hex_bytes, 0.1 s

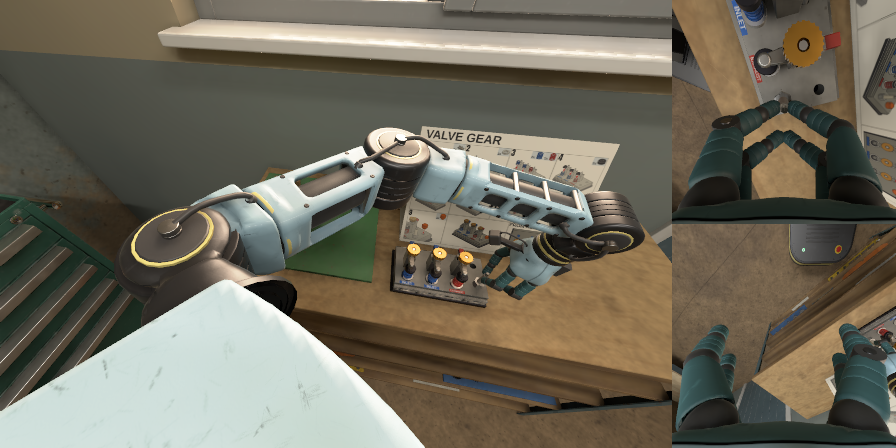R 415 262 -78, 0 100 0, -63 0 78, 112, tips 19 -66 131, 19 66 131, -19 66 131, -19 -66 131. L 341 482 246, -14 98 11, 43 -4 90, 5, tips 19 11 130, 19 -11 131, -19 -6 128, -19 6 128. Base. Head 51 50. Camera 566, 0 77 64, 100 0 0

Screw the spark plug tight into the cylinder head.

8008008008008008000008008008008008008008008008008008008007FA7D48047FD800A81FFF800800800800800800800800800800800800800800800800800
